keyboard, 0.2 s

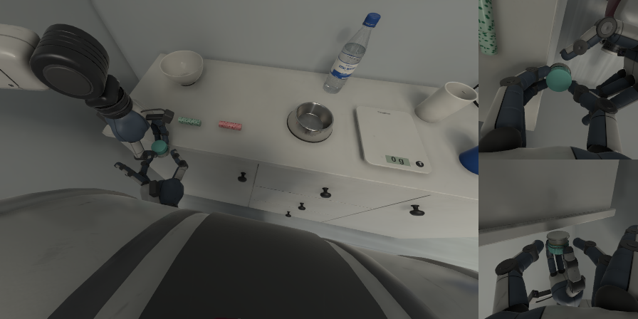R -216 394 211, -29 9 95, -96 0 -29, 48, tips 0 -33 145, 23 101 130, 0 32 147, -23 100 131. L -233 372 237, 0 100 5, -3 5 -100, 29, tips 0 24 144, 23 -20 146, 0 -22 146, -23 -90 140. Camera 405, 0 89 46, 100 0 0

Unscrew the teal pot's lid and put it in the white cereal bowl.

R> f8 x1 L> f8 w1 x15
